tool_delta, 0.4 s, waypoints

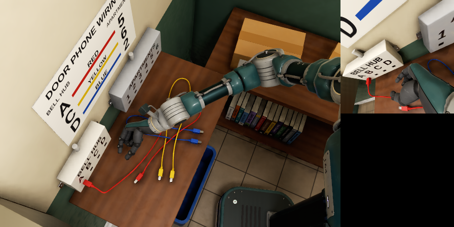R -158 1001 310, -44 44 -78, -65 44 62, 14, tips 15 26 124, 15 68 126, 6 43 74, -10 40 66, -21 39 60. Base. Camera 1112, -1 91 41, 100 1 0

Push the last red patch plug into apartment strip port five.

R469485521489467456499t500500500i500500500m500500500r500500500l500500500 B500500500
